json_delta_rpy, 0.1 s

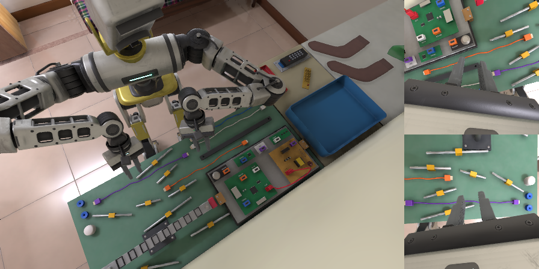R 365 -131 948, 50 -4 -86, 33 -91 24, 27. L 364 128 949, 50 5 -86, -33 -91 -25, 28. Base. Camera 556 27 1631, -33 16 -93, 36 93 3

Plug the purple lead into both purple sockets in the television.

{"right": {"position": {"x": 0.4, "y": -6.9, "z": -1.9}, "rotation": {"roll": -1.7, "pitch": 1.2, "yaw": 1.5}}, "left": {"position": {"x": -1.4, "y": -2.5, "z": -1.8}, "rotation": {"roll": 1.2, "pitch": 1.7, "yaw": -1.0}}}
